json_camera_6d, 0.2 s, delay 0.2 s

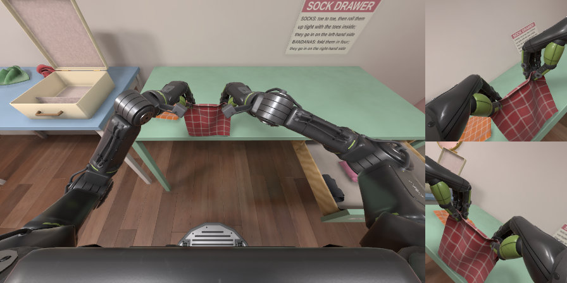R 42 -133 517, -31 20 93, -23 -96 13, 0, tips 18 43 123, 20 58 127, 3 51 125, -13 47 122, -27 49 109. L -79 -137 516, 31 19 93, -25 96 -12, 0, tips 15 -40 125, 20 -54 127, 2 -52 126, -13 -47 122, -27 -49 109. Base. Head 0 52. Camera 695, 0 -61 -79
{"right": {"position": [0.042, -0.133, 0.517], "rotation": [-0.921, 0.179, -0.347, -0.235, -0.964, 0.125], "gripper": 0.000, "thumb": [0.018, 0.043, 0.123], "index": [0.020, 0.058, 0.127], "middle": [0.003, 0.051, 0.125], "ring": [-0.013, 0.047, 0.122], "little": [-0.027, 0.049, 0.109]}, "left": {"position": [-0.079, -0.137, 0.516], "rotation": [0.919, 0.193, -0.344, -0.245, 0.963, -0.115], "gripper": 0.000, "thumb": [0.015, -0.040, 0.125], "index": [0.020, -0.054, 0.127], "middle": [0.002, -0.052, 0.126], "ring": [-0.013, -0.047, 0.122], "little": [-0.027, -0.049, 0.109]}, "base": [0.000, 0.000, 0.000], "head": [0.000, 0.907]}

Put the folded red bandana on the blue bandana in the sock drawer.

{"right": {"position": [0.043, -0.120, 0.472], "rotation": [-0.916, 0.172, -0.363, -0.254, -0.948, 0.190], "gripper": 0.000, "thumb": [0.019, 0.072, 0.108], "index": [0.020, 0.035, 0.117], "middle": [0.005, 0.044, 0.120], "ring": [-0.013, 0.047, 0.122], "little": [-0.027, 0.049, 0.109]}, "left": {"position": [-0.079, -0.125, 0.471], "rotation": [0.916, 0.173, -0.361, -0.250, 0.952, -0.178], "gripper": 0.000, "thumb": [0.019, -0.076, 0.106], "index": [0.019, -0.031, 0.117], "middle": [0.005, -0.041, 0.121], "ring": [-0.012, -0.047, 0.122], "little": [-0.027, -0.049, 0.109]}, "base": [0.000, 0.000, 0.000], "head": [0.000, 0.907]}
